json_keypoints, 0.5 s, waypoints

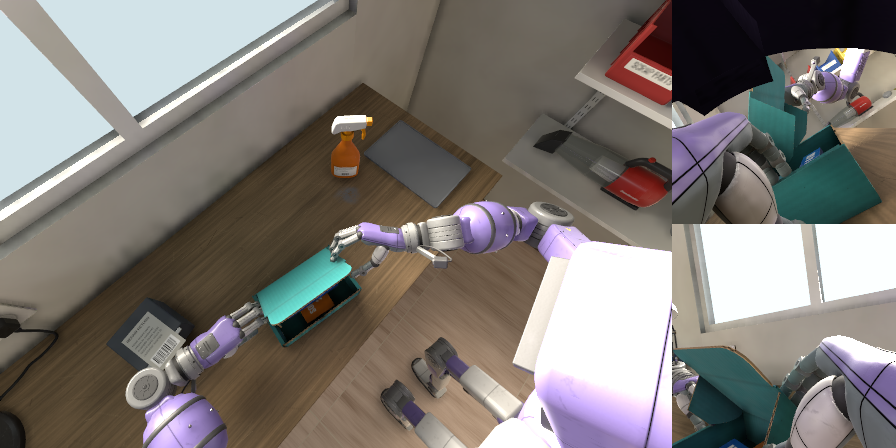R 481 50 937, 5 82 -58, 86 26 44, 45, tips 15 17 124, 21 77 125, 4 77 125, -12 77 122. L 514 276 857, -1 -66 -75, -2 75 -66, 44, tips 15 -17 124, 21 -76 125, 4 -76 125, -13 -77 121. Base. Camera 359 191 1577, 30 -27 -92, -64 -77 1
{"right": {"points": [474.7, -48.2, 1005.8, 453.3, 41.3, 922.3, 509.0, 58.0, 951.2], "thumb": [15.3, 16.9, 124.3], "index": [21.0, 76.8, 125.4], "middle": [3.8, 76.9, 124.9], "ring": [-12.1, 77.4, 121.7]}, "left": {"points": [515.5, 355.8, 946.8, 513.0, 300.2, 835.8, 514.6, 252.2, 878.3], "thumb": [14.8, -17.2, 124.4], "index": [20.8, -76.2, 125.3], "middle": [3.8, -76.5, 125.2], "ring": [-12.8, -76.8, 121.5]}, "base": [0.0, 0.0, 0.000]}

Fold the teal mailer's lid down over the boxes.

{"right": {"points": [455.6, -31.6, 988.3, 430.1, 44.8, 894.4, 483.1, 64.2, 915.1], "thumb": [15.3, 17.5, 124.3], "index": [20.3, 71.8, 125.0], "middle": [4.8, 75.0, 125.0], "ring": [-12.1, 77.2, 121.6]}, "left": {"points": [515.7, 353.8, 940.0, 512.0, 295.7, 832.1, 513.9, 257.3, 864.4], "thumb": [14.9, -17.1, 124.4], "index": [21.7, -76.1, 126.3], "middle": [4.0, -61.8, 121.3], "ring": [-12.9, -77.1, 121.2]}, "base": [0.3, -0.1, 0.000]}
